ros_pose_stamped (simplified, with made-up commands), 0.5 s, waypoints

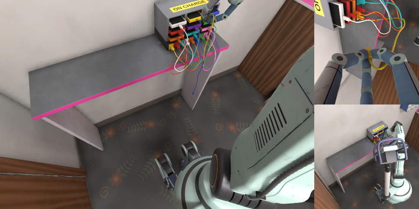R 420 -185 1105, 41 22 -88, -87 37 -31, 3, tips 0 -5 146, 8 11 147, -9 6 148. Base. Head -25 62. Camera 40 183 1389, 43 -20 -88, -42 -91 0
pose: {position: {x: 0.4202, y: -0.1847, z: 1.1047}, orientation: {x: -0.560, y: 0.793, z: -0.029, w: 0.239}}
gripper: {position: 0.0034}
thumb: {thumb_x: 0.0000, thumb_y: -0.0046, thumb_z: 0.1455}
index: {index_x: 0.0084, index_y: 0.0105, index_z: 0.1469}
middle: {middle_x: -0.0094, middle_y: 0.0056, middle_z: 0.1475}
base: {forward: 0.0000, left: 0.0000, turn_left: 0.000}
head: {pan: -0.436, tilt: 1.081}

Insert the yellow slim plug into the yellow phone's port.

pose: {position: {x: 0.4429, y: -0.2519, z: 1.0354}, orientation: {x: -0.515, y: 0.708, z: -0.174, w: 0.451}}
gripper: {position: 0.0000}
thumb: {thumb_x: 0.0000, thumb_y: 0.0102, thumb_z: 0.1364}
index: {index_x: -0.0042, index_y: -0.0047, index_z: 0.1377}
middle: {middle_x: -0.0044, middle_y: 0.0011, middle_z: 0.1449}
base: {forward: 0.0002, left: 0.0000, turn_left: 0.000}
head: {pan: -0.434, tilt: 1.079}
